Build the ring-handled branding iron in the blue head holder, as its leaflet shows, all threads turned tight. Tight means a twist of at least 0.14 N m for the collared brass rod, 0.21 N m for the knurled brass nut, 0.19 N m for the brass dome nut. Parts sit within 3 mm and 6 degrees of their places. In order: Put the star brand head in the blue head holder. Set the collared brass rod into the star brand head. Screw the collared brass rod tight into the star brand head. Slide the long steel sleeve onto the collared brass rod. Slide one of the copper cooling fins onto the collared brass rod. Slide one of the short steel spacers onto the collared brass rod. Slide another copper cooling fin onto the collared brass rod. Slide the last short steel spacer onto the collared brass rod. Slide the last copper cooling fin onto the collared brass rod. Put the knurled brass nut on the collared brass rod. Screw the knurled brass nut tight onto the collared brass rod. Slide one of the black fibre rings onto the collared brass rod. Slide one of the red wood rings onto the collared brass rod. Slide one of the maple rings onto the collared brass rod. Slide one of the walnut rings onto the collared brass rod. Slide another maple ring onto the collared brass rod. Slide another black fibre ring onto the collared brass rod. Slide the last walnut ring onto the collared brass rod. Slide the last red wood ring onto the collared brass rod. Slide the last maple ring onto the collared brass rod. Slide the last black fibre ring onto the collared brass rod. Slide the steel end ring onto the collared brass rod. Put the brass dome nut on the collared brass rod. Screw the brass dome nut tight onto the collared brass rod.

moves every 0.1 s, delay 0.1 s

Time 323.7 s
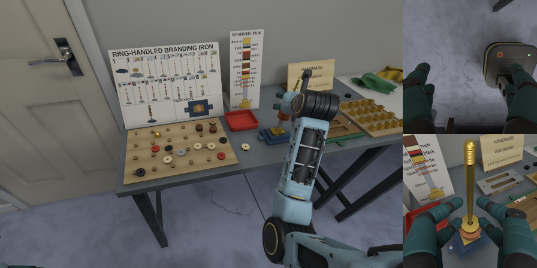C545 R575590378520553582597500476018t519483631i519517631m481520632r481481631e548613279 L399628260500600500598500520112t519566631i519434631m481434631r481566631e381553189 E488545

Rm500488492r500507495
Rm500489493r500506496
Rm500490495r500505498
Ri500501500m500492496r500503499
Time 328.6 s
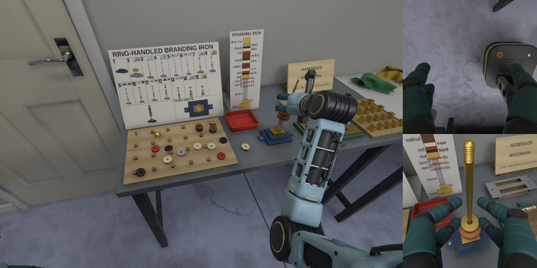C545 R574590378505553585600500494020t519482631i519518631m481521632r481479632e553613279 L399628260500600500598500520112t519566631i519434631m481434631r481566631e381553189 E488545

Rt500510496i500484493m500480492r500520492
Ri500489495m500482493r500518493
Rt500493503i500510504m500496500r500504500
Rr500504500
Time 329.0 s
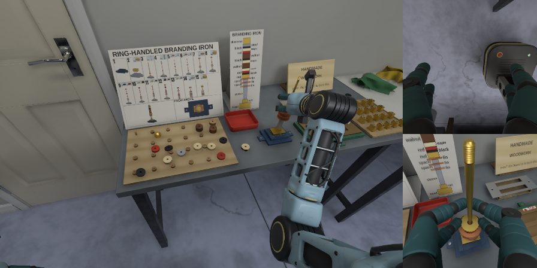C545 R574590378505553585600500494000t519491628i519505626m481520631r481480631e553613279 L399628260500600500598500520112t519566631i519434631m481434631r481566631e381553189 E488545

Rt500493503i500511504m500495499r500505499
Rm500494499r500507499
Rm500493498r500508498
Rm500492498r500509498
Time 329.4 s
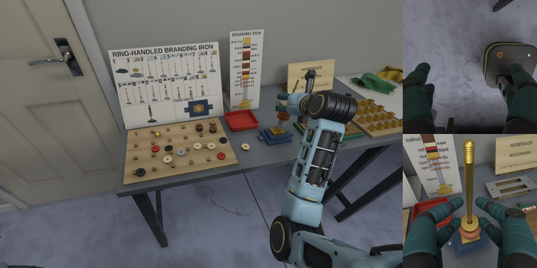C545 R574590378505553585600500494018t519483631i519517631m481521632r481479632e553613279 L399628261500600500598500520112t519566631i519434631m481434631r481566631e381553189 E488545

hold
Rm500491497r500510497
Rm500490497
Rr500511496
Rm500489497r500512496
Rm500488496
Rr500513496
Rm500487496
Rr500514496
Rm500486495r500515495
Rm500485495
Rr500516495
R501500499500503500500m500484495
R501500499500508500500m500484494r500517494e497500499
R500500499500513500500m500483494r500518494
R500500499500515500500
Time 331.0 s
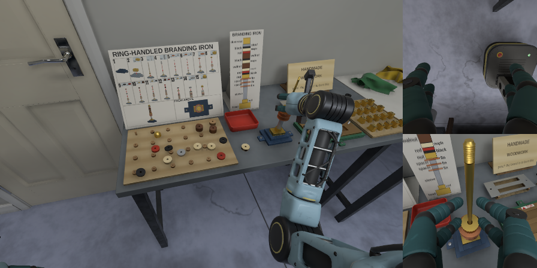C545 R574590378509553584599500489018t519483631i519517631m481520632r481480632e552613279 L399628260500600500598500520112t519566631i519434631m481434631r481566631e381553189 E488545

R500500499500513500500m500482493r500519493
Rm500481493
Rr500519493
Rm500480492r500519493
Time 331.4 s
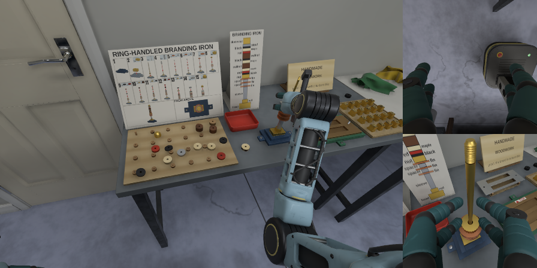C545 R574590378520553582597499477018t519483631i519517631m481521632r481481631e549613279 L399628260500600500598500520112t519566631i519434631m481434631r481566631e381553189 E488545

R501500499500501501500m500479492r500520493
Rm500478492
Rm500478491
R501500499500501500500m500477491r500521492
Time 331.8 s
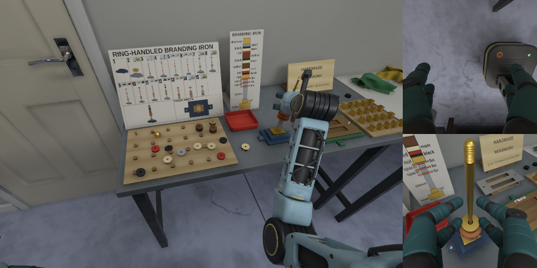C545 R574590378521553582597500476018t519483631i519517631m481521632r481481631e548613279 L399628260500600500598500520112t519566631i519434631m481434631r481566631e381553189 E488545

R501500500500506500500m500476490
R501500500500511500500r500522492
R501500499500510500500m500475490
Rm500475489
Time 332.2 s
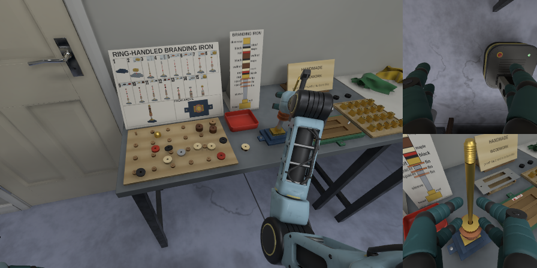C545 R575590378526553581595500469018t519483631i519517631m481521632r481481631e547613279 L399628260500600500598500520112t519566631i519434631m481434631r481566631e381553189 E488545

Rm500474489r500522492
Rm500473488
Rr500523491
R502500500500501500500m500472487
hold
Rr500524491
R501500499500504500500m500471486
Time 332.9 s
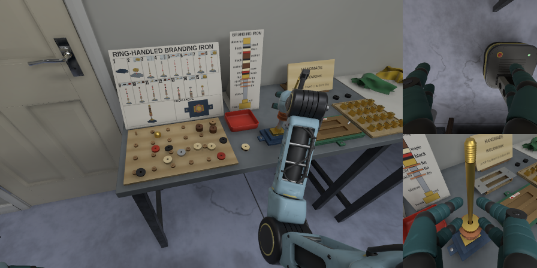C545 R575590378529553580594500466018t519483631i519517631m481520632r481481631e546612279 L399628260500600500598500520112t519566631i519434631m481434631r481566631e381553189 E488545

R501500499500509500500
R501500499500511500500m500470486r500525490
Rm500470485
Rr500526490
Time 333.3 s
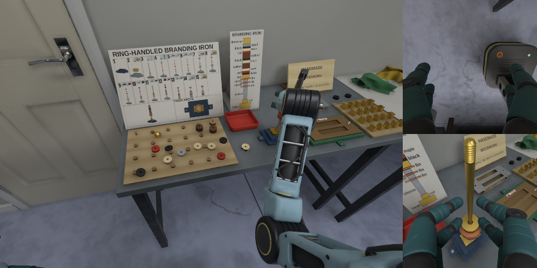C545 R575590378536553577591500458018t519483631i519517631m481520632r481481631e544612280 L399628260500600500598500520112t519566631i519434631m481434631r481566631e381553189 E488545

Rm500469485
Rm500469484
Rr500527489
R501500500500502501500m500468483
R501500500500507501500
R501500500500512500500m500467483
